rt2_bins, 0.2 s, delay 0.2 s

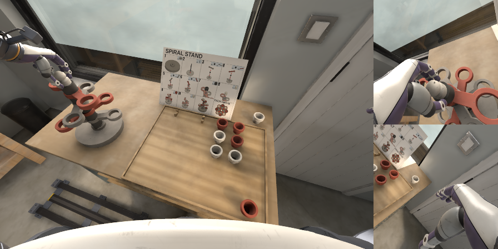R 304 -449 349, 0 0 -100, 100 0 0, 96, tips 15 -12 123, 21 106 124, 4 106 125, -13 107 122, -28 104 102. L 557 437 295, 2 -3 -100, -99 -11 -1, 40, tips 16 -19 124, 24 -74 125, 6 -74 125, -10 -40 64, -22 -39 57. Base. Head 0 52. Camera 125 1 594, 62 0 -79, 0 -100 0

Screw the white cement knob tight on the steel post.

0 128 128 128 128 128 128 0 128 128 128 128 128 128 128 128 128 128 128 128 128 128 128 128 128 128 128 128 128 148 128 128 128 128 128 128 128 128 128 128 128 128 128 128 128 128 128 128 128 128
